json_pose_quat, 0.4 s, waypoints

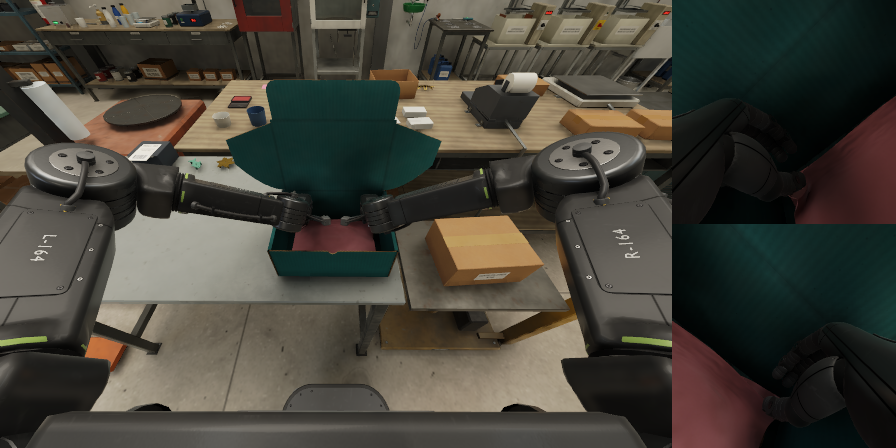R 587 -85 69, 20 0 -98, 98 -1 20, 18, tips 13 24 104, 17 54 105, 3 55 105, -11 55 102, -23 57 91. L 588 88 70, 20 0 -98, -98 0 -20, 18, tips 13 -24 105, 20 -55 105, 5 -55 106, -9 -34 55, -18 -33 50. Base. Head 0 50. Camera 132 0 576, 64 0 -77, 0 -100 0
{"right": {"position": [0.587, -0.085, 0.069], "rotation": [0.071, 0.706, 0.701, 0.072], "gripper": 0.018, "thumb": [0.013, 0.024, 0.104], "index": [0.017, 0.054, 0.105], "middle": [0.003, 0.055, 0.105], "ring": [-0.011, 0.055, 0.102], "little": [-0.023, 0.057, 0.091]}, "left": {"position": [0.588, 0.088, 0.070], "rotation": [0.072, -0.703, 0.704, -0.071], "gripper": 0.018, "thumb": [0.013, -0.024, 0.105], "index": [0.020, -0.055, 0.105], "middle": [0.005, -0.055, 0.106], "ring": [-0.009, -0.034, 0.055], "little": [-0.018, -0.033, 0.050]}, "base": [0.000, 0.000, 0.000], "head": [0.001, 0.871]}

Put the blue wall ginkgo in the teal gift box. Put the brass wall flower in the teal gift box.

{"right": {"position": [0.504, -0.085, 0.212], "rotation": [0.008, 0.710, 0.704, 0.007], "thumb": [0.013, 0.023, 0.104]}, "left": {"position": [0.505, 0.087, 0.213], "rotation": [0.006, -0.707, 0.707, -0.009], "thumb": [0.013, -0.024, 0.104], "middle": [0.005, -0.056, 0.106]}, "head": [0.003, 0.872]}
